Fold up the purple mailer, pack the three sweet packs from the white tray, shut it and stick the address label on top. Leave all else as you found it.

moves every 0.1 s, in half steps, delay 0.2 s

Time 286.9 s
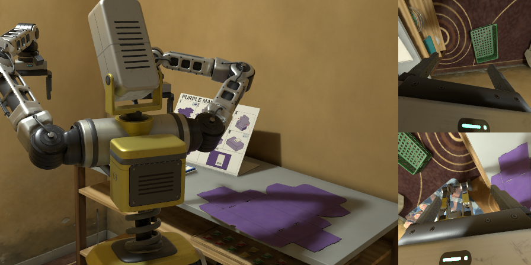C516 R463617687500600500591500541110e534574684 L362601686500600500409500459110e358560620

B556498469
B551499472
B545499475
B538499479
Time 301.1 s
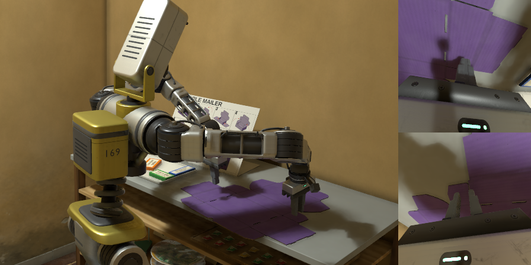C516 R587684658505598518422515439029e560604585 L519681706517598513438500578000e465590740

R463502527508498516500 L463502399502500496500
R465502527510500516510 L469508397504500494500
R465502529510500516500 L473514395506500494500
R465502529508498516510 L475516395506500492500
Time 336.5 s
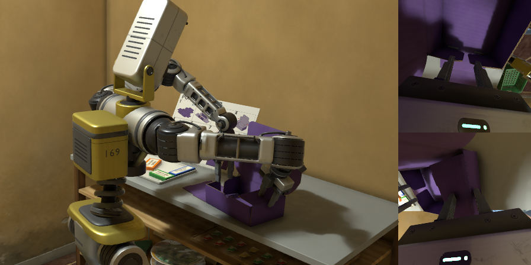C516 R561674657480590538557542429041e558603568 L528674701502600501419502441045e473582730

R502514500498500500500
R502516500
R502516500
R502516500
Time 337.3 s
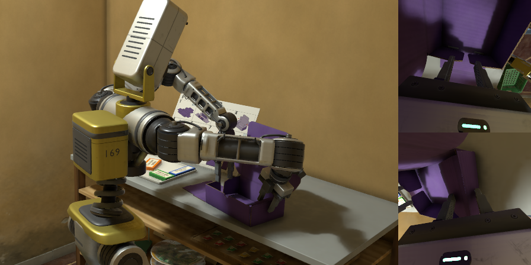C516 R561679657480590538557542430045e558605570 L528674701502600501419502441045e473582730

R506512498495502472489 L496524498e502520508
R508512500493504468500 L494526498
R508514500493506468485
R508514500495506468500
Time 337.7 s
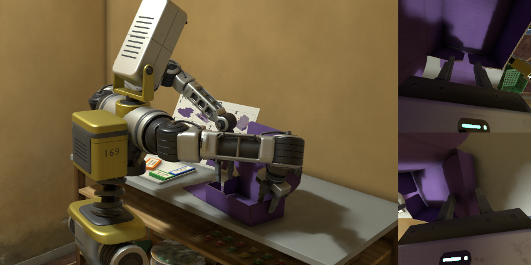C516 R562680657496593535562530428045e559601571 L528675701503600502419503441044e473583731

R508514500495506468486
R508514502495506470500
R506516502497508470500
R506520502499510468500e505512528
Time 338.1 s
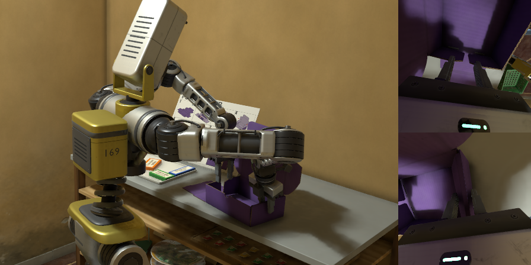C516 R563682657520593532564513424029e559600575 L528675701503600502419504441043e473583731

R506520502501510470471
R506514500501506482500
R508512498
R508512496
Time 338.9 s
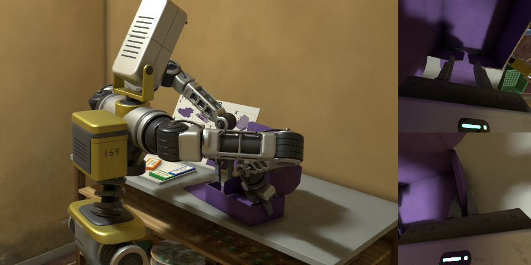C516 R564684656540586532561501421009e560603577 L528674701503600502419503441044e473583731

hold
hold
hold
R500504502502500502508
R502518502
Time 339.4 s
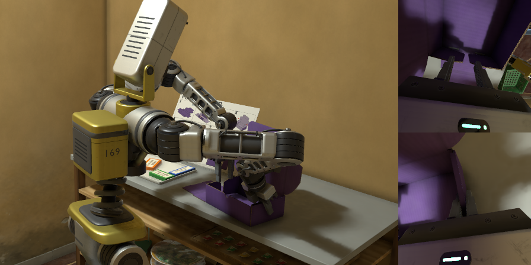C516 R564684656540586531560501420009e560603578 L529674701503600502419504441045e473583731

R502532502500500504500
R502540500498500504508
R502542498
R502540498
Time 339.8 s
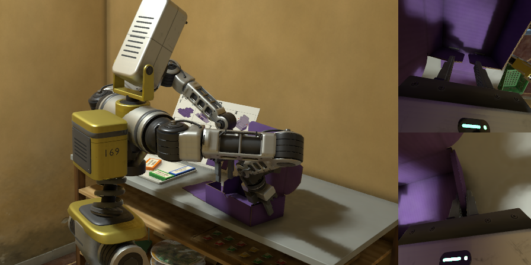C516 R564686656540586531561501421010e560604578 L528674701503600502419504441045e473583731

R502536498
R502534498
hold
hold
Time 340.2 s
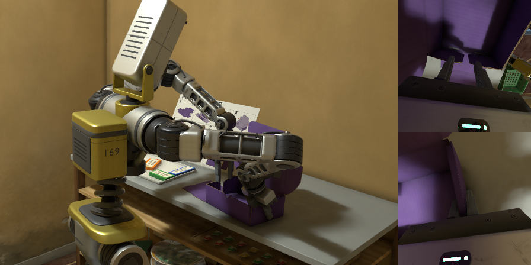C516 R564689656539587531561501421010e560605579 L528674701504600502419504441045e473583731

R504524498502500500490 L498482506498510502497
R504516498 L490466514498524502482
R502510500 L477480531500548502500
R502504500 L463508545500572504486
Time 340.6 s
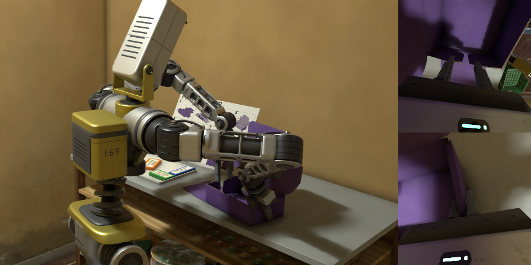C516 R564689656538587531561501421009e560605579 L528671702503600501416503446028e470581733

L456522553500582504500
L454526555500584504495e455520537
L450530559500584504500e451526537
L448536564500584502500e437538542
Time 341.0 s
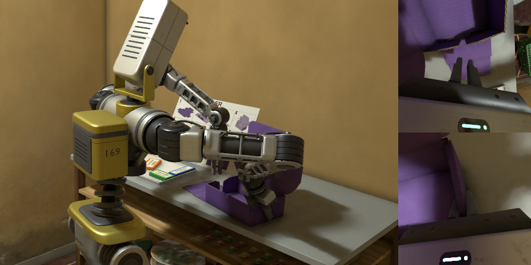C516 R564689656538587531561501421009e560605579 L519673712501600500400501497005e460585742

L448540570500582502500e435540538
L450542569500578500495e439540530
L456548557500566500500e449538522
L467550543500552500500e464538515
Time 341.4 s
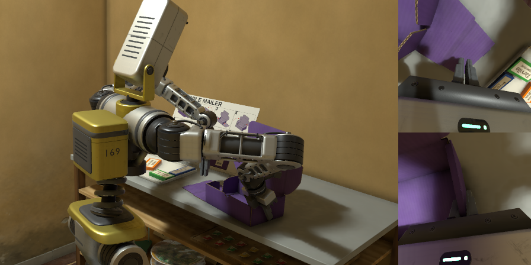C516 R564689656538587531561501421009e560605579 L508681727500600500418500557000e446594750

L483532525502530500500
L494510508
hold
L502500500
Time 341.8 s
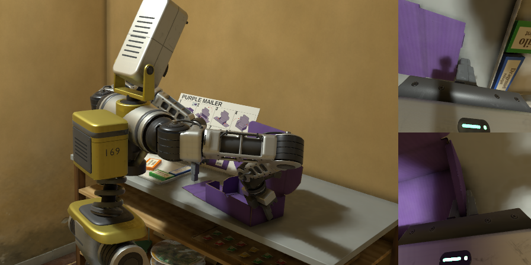C516 R564689656538587531561501421009e560605579 L502689734500600500440500580000e441599752

L502504500
L502514496
L502522492
L506516488
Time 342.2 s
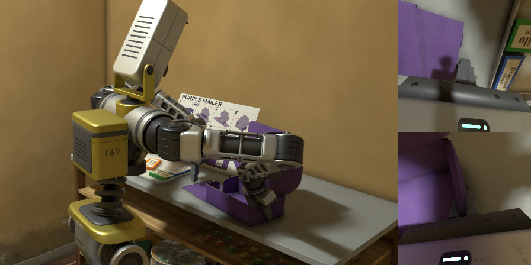C516 R564689656538587531561501421009e560605579 L502690734500600500439500580000e442599752

L508506486
L508504488
L506502492
L506494492
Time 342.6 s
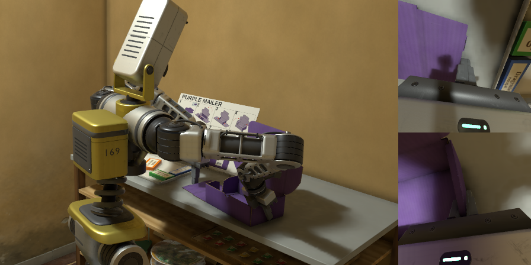C516 R564689656538587531561501421009e560605579 L502692733499600501439499579000e444600751

L506482490
L508466486
L513456482
L517454478
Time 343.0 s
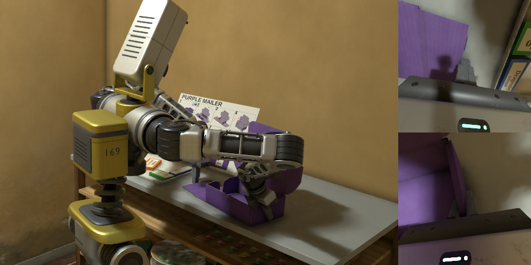C516 R565689656539587530561501421009e560605579 L503689732499600501439498579000e444599751

L521458473
L525464467
L521472471496500498500
L502500496488500492500
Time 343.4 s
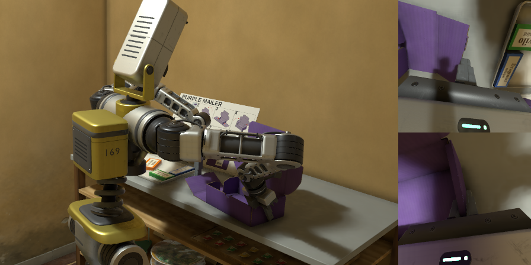C516 R565689656539587530561501421009e560605579 L506680728499600501439498579000e446594750

L481528523480500487500
L477538527476500483500
L483534522477500481500
L487530518477500481500
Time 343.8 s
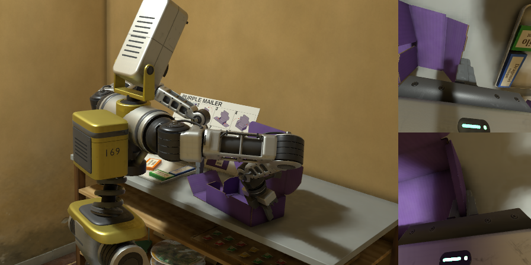C516 R565689656539587530561501421009e560605579 L505681729506599491439510579000e436599753

L488530516476500483500
L492530508476500483500
L500524502478500483500
L510506488488500490500e496508500
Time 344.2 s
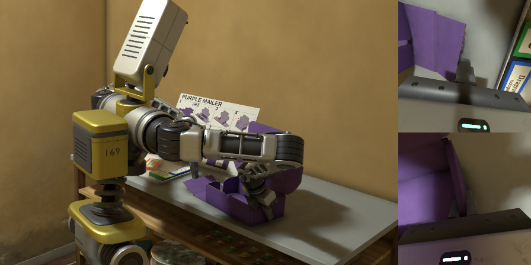C516 R565689656539587531561501421009e560605579 L502688733519595474442533575000e426606754

L521484477496500496500e510492500
L523466471496500496500e510488500
L521456473494500496516
L525454465494500496500
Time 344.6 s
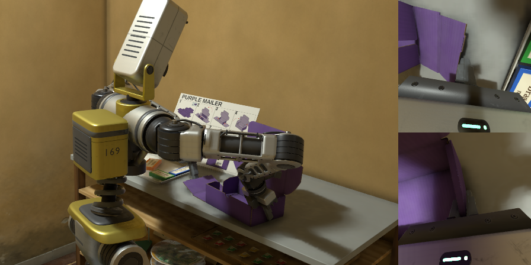C516 R565689656539587531561501421009e560605579 L505688730526591466445542572000e426606754

L529456461494500496533
L531458457494500496500
L533462455492502496515
L538470451492502494500
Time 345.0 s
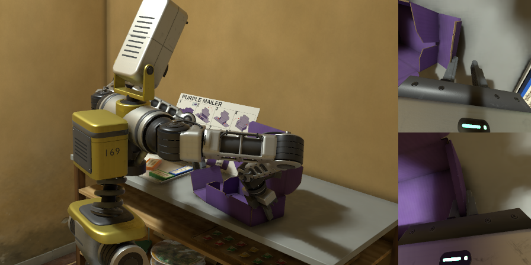C516 R565689656539587530561501421009e560605579 L510678723529588462446548569035e428603754

L540482447492500494505e538492495
L540494447492500496500
L540504447494500496500
L540514447496500496500
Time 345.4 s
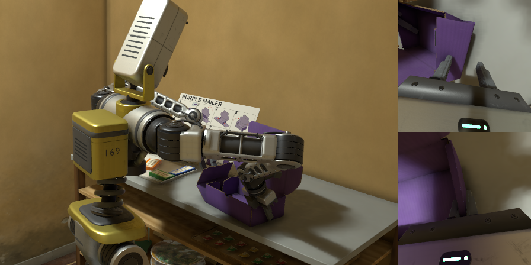C516 R565689656539587531561501421009e560605579 L518672712533584457448554567055e436602753

L540522451498500498491
L533528459506500502500
L525530471518500505495
L514526484528500507500
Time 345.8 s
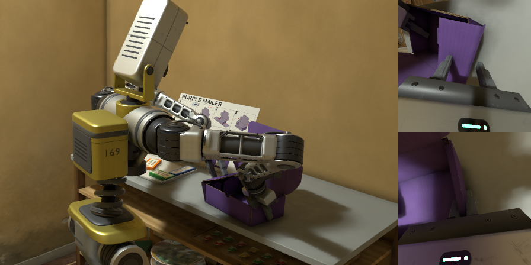C516 R565689656539587531561501421009e560605579 L527675700535583456449556565046e447604750

L504520496534498507494
L500516504538496503500e551452470
L502516504538496499494
L502516508538496497500
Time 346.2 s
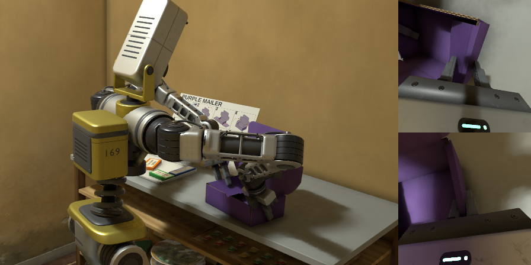C516 R565689656539587531561501421009e560605579 L530679698532592475447539575037e459595745

L502516506536494495497
L502518508536492495500
L504520506536492493500
L506522506536490491503
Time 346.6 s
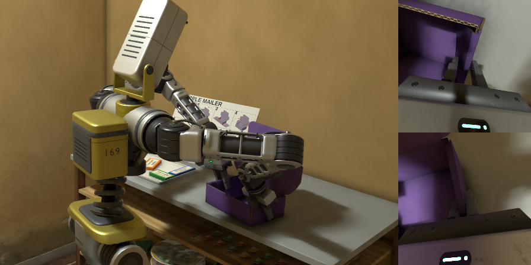C516 R565689656539587530561501421009e560605579 L530682699535594504444517581029e469591738

L504522504534490491471
L500514506520494495500
L498504506506498498500
L496504508
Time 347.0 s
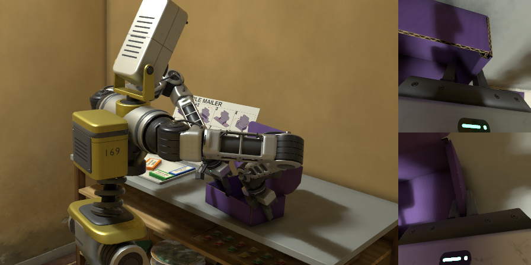C516 R565689656539587530561501421009e560605579 L531686700539587530439501579025e477593731

L496502506
L500502500
L498500502
hold
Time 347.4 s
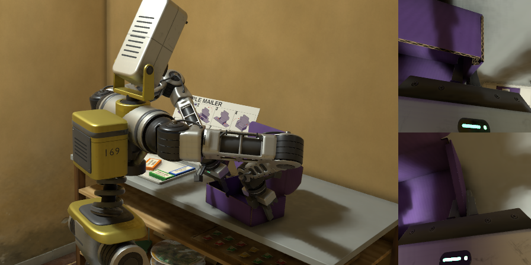C516 R565689656539587530560501420009e560605579 L530685701540586531439500579009e476593731

hold
hold
L500514502500500502508e498518506
L500528502e496538512
L498536502
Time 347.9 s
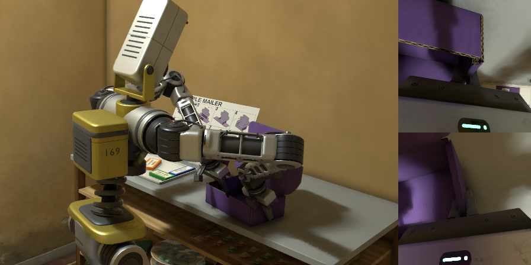C516 R565689656539587530561501420009e560605579 L529685701540586531439500579009e476594732

L498540502498500500508
L498540502
L498536504
L498534504
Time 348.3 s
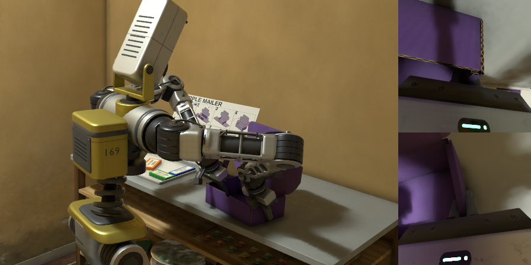C516 R565689656539587530561501420009e560605579 L529689701540586530439500579010e476598733

hold
hold
R502502502500500500500 L502502502500500500500
hold
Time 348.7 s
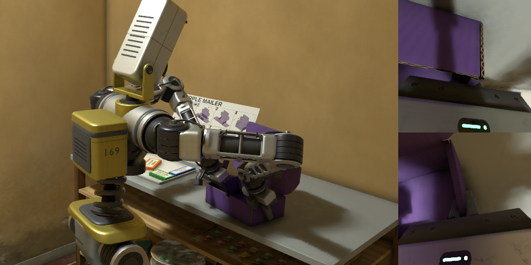C516 R565689656539587530561501420009e560605579 L529689701539587530439500579010e476598733

hold
hold
R500500500 L500500500500500500500
hold
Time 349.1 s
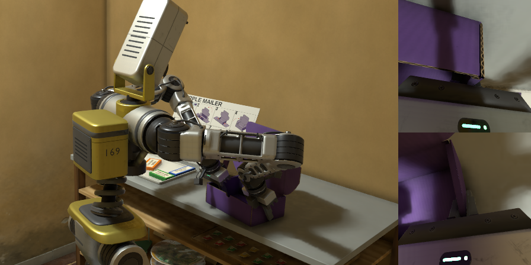C516 R565689656539587530561500420009e560605579 L529689701538588529439500579010e475598733

hold
hold
hold
R500500500500500500517 L502500500500500500517
hold
